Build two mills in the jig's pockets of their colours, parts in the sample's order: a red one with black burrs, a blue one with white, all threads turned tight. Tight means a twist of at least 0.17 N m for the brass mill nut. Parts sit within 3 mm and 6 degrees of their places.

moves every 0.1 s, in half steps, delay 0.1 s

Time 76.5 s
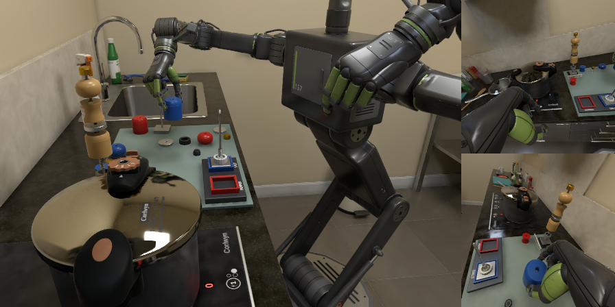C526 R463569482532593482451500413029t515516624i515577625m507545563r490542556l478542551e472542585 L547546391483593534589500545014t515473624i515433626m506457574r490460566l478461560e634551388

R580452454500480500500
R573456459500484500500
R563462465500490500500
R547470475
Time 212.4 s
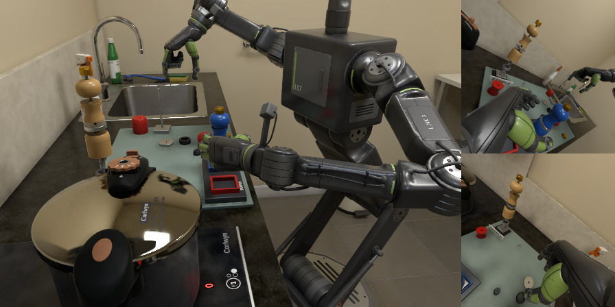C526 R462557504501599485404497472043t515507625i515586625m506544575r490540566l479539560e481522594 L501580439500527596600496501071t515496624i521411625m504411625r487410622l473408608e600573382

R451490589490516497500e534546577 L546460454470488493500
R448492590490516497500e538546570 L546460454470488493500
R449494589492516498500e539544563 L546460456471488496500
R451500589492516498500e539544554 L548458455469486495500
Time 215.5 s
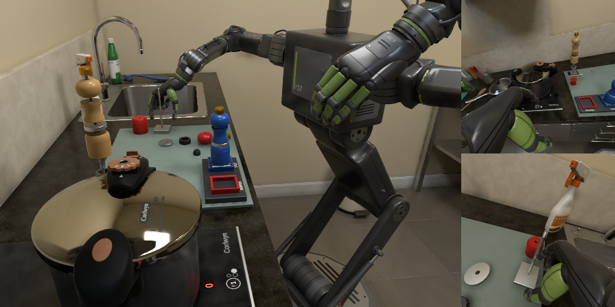C526 R439603543496593463400500509043t515507625i515586625m506544575r490540566l479539560e504551624 L546545391483593533589500545071t515496624i521411625m504411625r487410622l473408608e639542392

R500512496
R498522490
R498526487
R498528487
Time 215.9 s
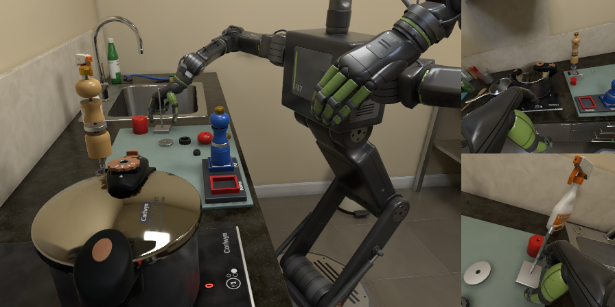C526 R439607541496593463400500509043t515507625i515586625m506544575r490540566l479539560e503551623 L546545391483593533589500545071t515496624i521411625m504411625r487410622l473408608e639542392

R497522492
R500514496
R501506498 L502498501
hold
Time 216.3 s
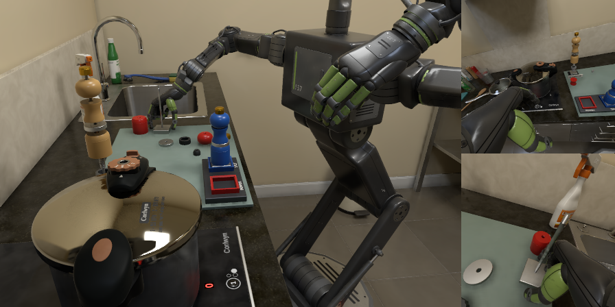C526 R439611539496593463400500509043t515507625i515586625m506544575r490540566l479539560e500551621 L546545391483593533589500545071t515496624i521411625m504411625r487410622l473408608e639542392

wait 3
Rt499504500i500495500
hold
Rt500504500i500495500
Rt500503500i500495500
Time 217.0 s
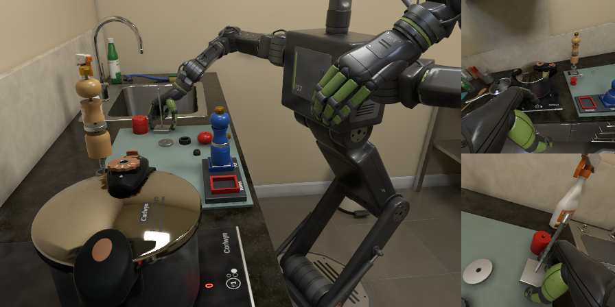C526 R439611539496593463400500509038t515510625i515583625m506544575r490540566l479539560e500551621 L546545391483593533589500545071t515496624i521411625m504411625r487410622l473408608e639542392

Ri500495500
Rt500503500i501500500
Rt500503500i500501500
Rt501507499i501491499m500500499r500501499l500500499
Rt502517497i502480497m500500497r500500497l500500497
Rt502525495i503473494
R502490496m500500497r500500497l501500497
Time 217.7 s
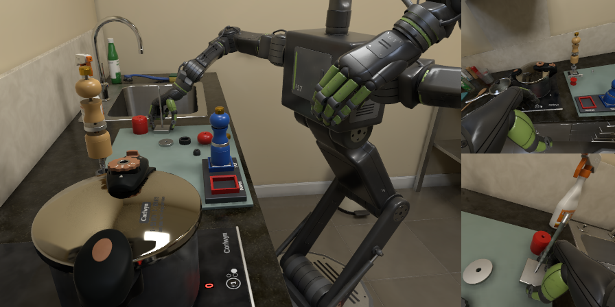C526 R439611539496593463400500509032t515514624i515578625m506544573r490540564l479539558e500551621 L546545391483593533589500545071t515496624i521411625m504411625r487410622l473408608e639542392

R502476492t502527495i503473494m500500497r500500497
R506466476m500500497r500500497l501501498
R513464450499496502500t503527494m500500497r500500497l500500498e469482477 Le499500502
R519466429499486502500
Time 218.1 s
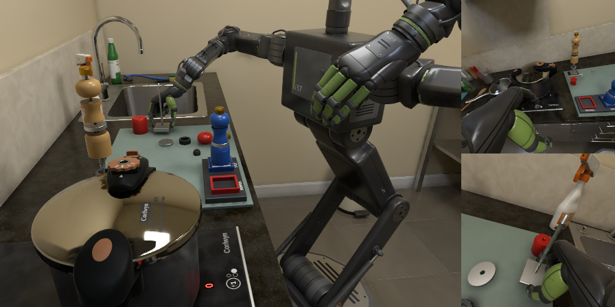C526 R440607535496593463400500509031t514514624i516577626m506544569r490540561l479540555e497549618 L546545391483593533589500545071t515496624i521411625m504411625r487410622l473408608e639542392

R520468418500474500500m500500497r500501497l500500498
R520476418501468498500
R519480424500466500500m500500497l500501498
R518482431500464500500m500500497r499501499
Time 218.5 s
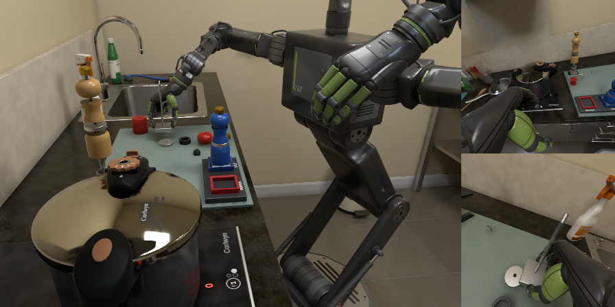C526 R444601517504593463401500489031t514515624i516577626m506544566r491541558l479540553e487545609 L546545390483593533589500545071t515496624i521411625m504411625r487410622l473408608e639542392

R517482432500464500500
R517482432500464500500e468474454
R517482432500464500500t504527494m500501499r500501499l500501499
R518480431499464502500
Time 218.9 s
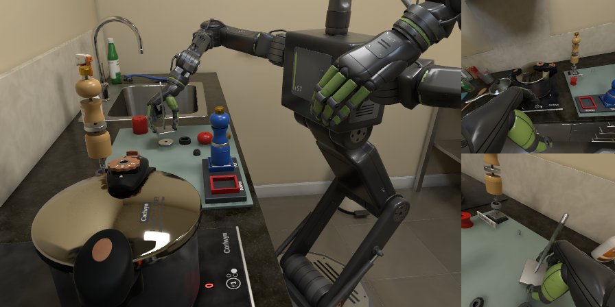C526 R447599504513593466406500465031t514515624i516577626m506544563r490541557l478541552e482541602 L546545391483593533589500545071t515496624i521411625m504411625r487410622l473408608e639542392

R520484431502464501500
R520484431502464501500
R520482431500464500500
R525484432500464500500e477486441
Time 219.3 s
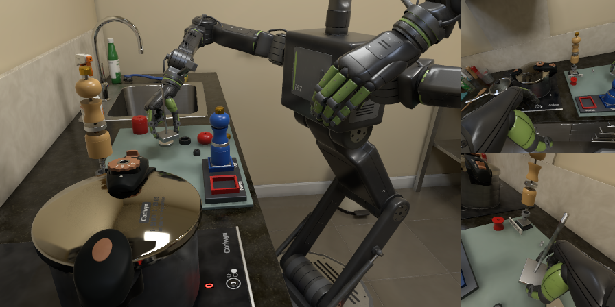C526 R452595486522594472422500438031t515515624i516577626m506545562r490542556l478542551e473537587 L546545390483593533589500545071t515496624i521411625m504411625r487410622l473408608e640542393

R530486434500464500500e480488440
R535488437499464502500e482496443
R539492439499464502500e483506442
R542494441500464500500e485508438
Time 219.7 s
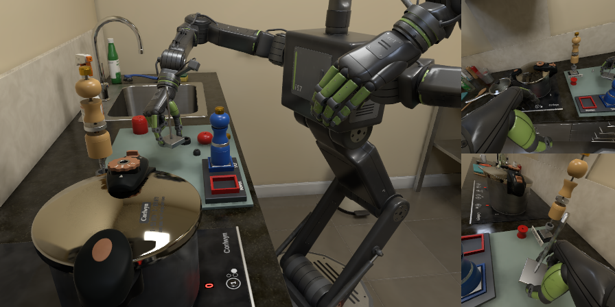C526 R459593471528594479442499419031t516515624i516577626m506545562r490542556l478542551e469536573 L546545390483593533589500545071t515496624i521411625m504411625r487410622l473408608e640542393

R546496443500464500500
R550500447500464500500
R555502450500464500500
R556502453500466500500
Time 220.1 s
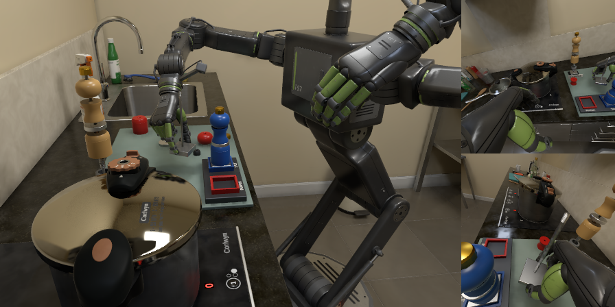C526 R468593459532594487463500407031t516515624i516577626m506545562r490542556l478542551e467538563 L546545390483593533589500545071t515496624i521411625m504411625r487410622l473408608e640542393

R559504456500464500500
R563506456500464500500e501516433
R568508452500468500500e506512429
R566510451500476500500e509510430
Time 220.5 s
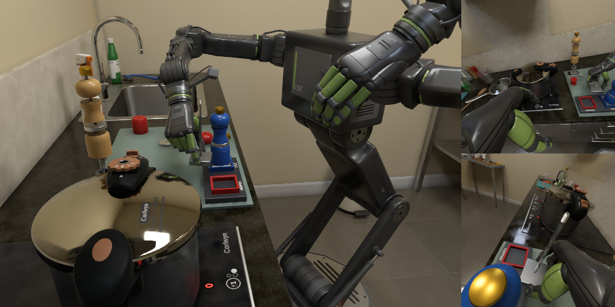C526 R481595448534594497490500401031t516515624i516577626m506545562r490542556l478542551e466543549 L546545390483593533589500545071t515496624i521411625m504411625r487410622l473408608e640542393

R560514459500486500500
R542514472499494502500
R522514489
R508510497498500499500
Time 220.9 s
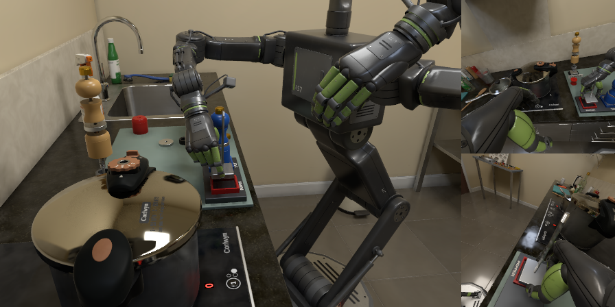C526 R494599438533594502503501400031t516515624i516577626m506545562r490542556l478542551e468545536 L547545390483593533589500546071t515496624i521411625m504411625r487410622l473408608e639542392

hold
R501498503
R501496503
hold
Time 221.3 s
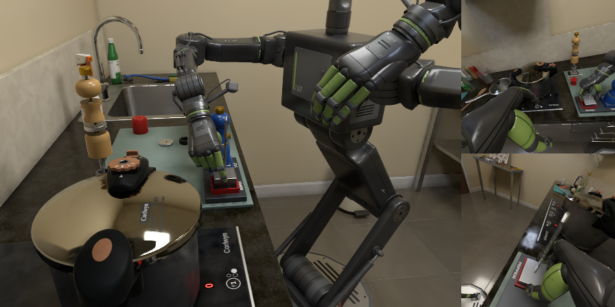C526 R494601438534594501503500400031t516515624i516577626m506545562r490542556l478542551e468546536 L546545390483593533589500545071t515496624i521411625m504411625r487410622l473408608e639542392

hold
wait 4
R502496505
hold
hold
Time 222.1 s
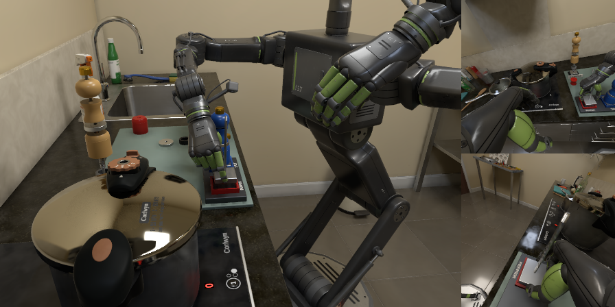C526 R495601438534594501503500400031t516515624i516577626m506545562r490542556l478542551e468546536 L546545390483593533589500545071t515496624i521411625m504411625r487410622l473408608e639542392

hold
R500496500
R500498496
R500500496498502499500
R500504500
R500506504500500500500
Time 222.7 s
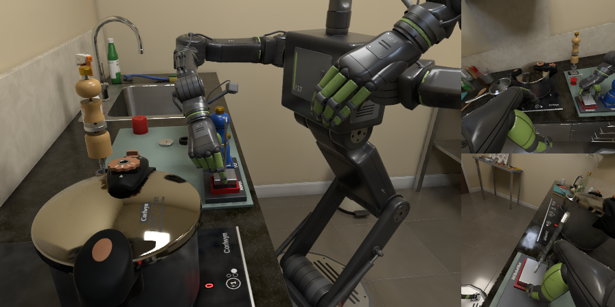C526 R494602437534594500502499400031t516515624i516577626m506545562r490542556l478542551e468547535 L546545390483593533589500545071t515496624i521411625m504411625r487410622l473408608e639542392

R500506504
R501506503
R501506503
R501502503
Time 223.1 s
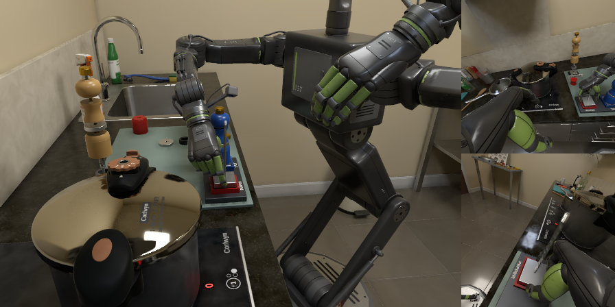C526 R494604437534594501502500400031t516515624i516577626m506545562r490542556l478542551e468548535 L546545390483593533589500545071t515496624i521411625m504411625r487410622l473408608e639542392

hold
hold
R503500504t501514499i500486498
R503498504t500499500i500499500
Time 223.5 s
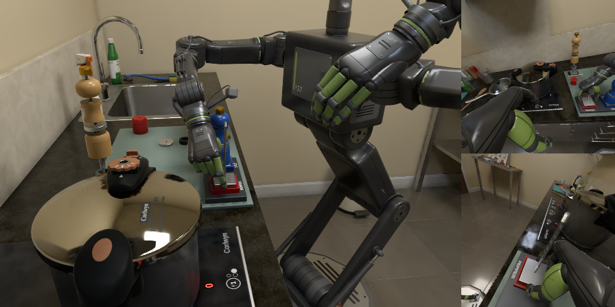C526 R494604437534594500502500400031t516515624i516578626m506545562r490542556l478542551e468548535 L546545390483593533589500545071t515496624i521411625m504411625r487410622l473408608e639542392

Rt500498500i500502500
Rt501497500i501504500
Rt500492500i500509500m500499503r500499502l500499501
Rt500494500i500507500m500499507r500497503l501497503
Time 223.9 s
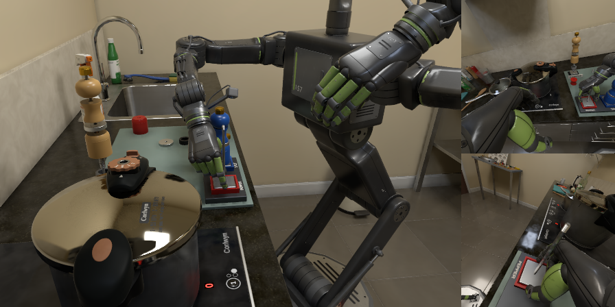C526 R494604437534594501502500400036t516511625i517581626m506545562r490542556l478542551e468548535 L546545390483593533589500545071t515496624i521411625m504411625r487410622l473408608e639542392

Ri499504500m500499508r500499506l501498505
Rm500500506r500500504
Rm500500505r500499503l500500502
R501496503t499501500r500500502l500500502
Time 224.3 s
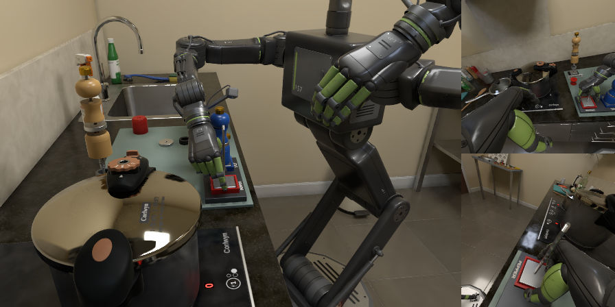C526 R494604437534594501502500400044t516506625i516587626m506543571r490540561l479539555e468548535 L546545390483593533589500545071t515496624i521411625m504411625r487410622l473408608e639542392

R496484503r500500502
R490466502r500500502
R472456501500502500500r500500502l501500502
R450452501500504500500r500500502e500482504
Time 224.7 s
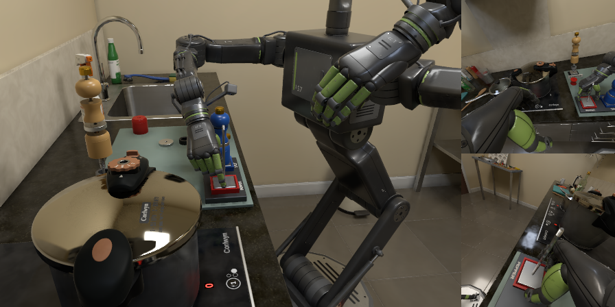C526 R493600437534594501502500400043t515507625i516587626m506543574r490540564l478539557e468546536 L546545390483593533589500545071t515496624i521411625m504411625r487410622l473408608e639542392

R437460503500506500500l500500502e500484504
R436478510500510500500l500500501
R443494531498514499500
R452502561499516497500
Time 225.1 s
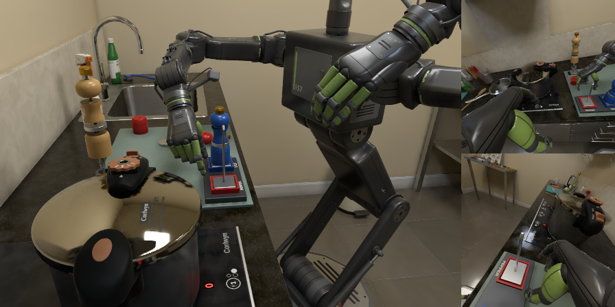C526 R479593438534594498496500400043t515507625i516587626m506543574r490540566l479539560e467545540 L546545390483593533589500545071t515496624i521411625m504411625r487410622l473408608e639542392

R464510585499518497500
R478516599499522497500e494492598
R488518604499522497500
R493516605501522498500
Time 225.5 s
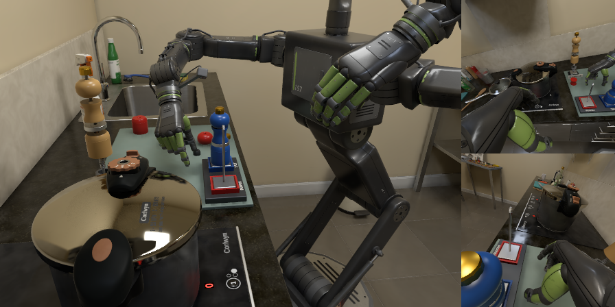C526 R472596457535593492481499402043t515507625i516587626m506543574r490540566l479539560e466544562 L546545391483593533589500545071t515496624i521411625m504411625r487410622l473408608e640542393

R493518605501520498500
R493520605501520498500e526500606
R493518596499516497500e530502590
R495514583498510499500
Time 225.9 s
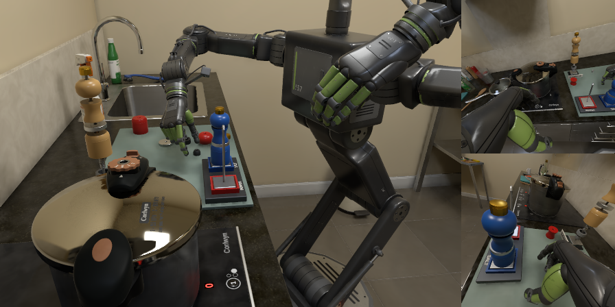C526 R471601480535593487465499406043t515507625i516587626m506543574r490540566l479539560e472545585 L546545390483593533589500545071t515496624i521411625m504411625r487410622l473408608e640542393

R498512564501504498500
R497508544
R498504526
R499500511
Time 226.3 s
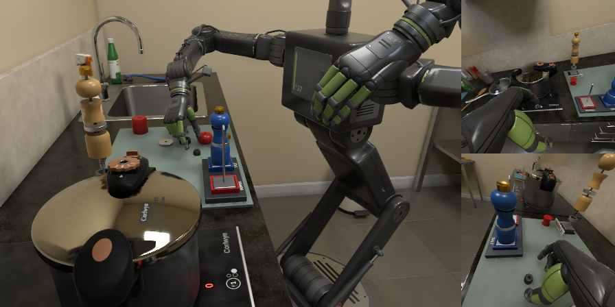C526 R470603492535593485462500407043t515507625i516587626m506543574r490540566l479539560e476547594 L546545391483593533589500545071t515496624i521411625m504411625r487410622l473408608e639542392

R501498503
hold
hold
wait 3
R504510500t500511500i499490500
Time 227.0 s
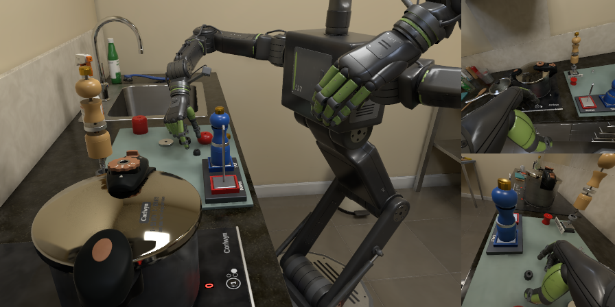C526 R470604493535593486463500407043t515507625i516587626m506543574r490540566l479539560e476547595 L546545390483593533589500545071t515496624i521411625m504411625r487410622l473408608e639542392

R510524498
R513530498t500510500i500490500
R511528497t500507500i500494500
R508522497t500502500i500494500
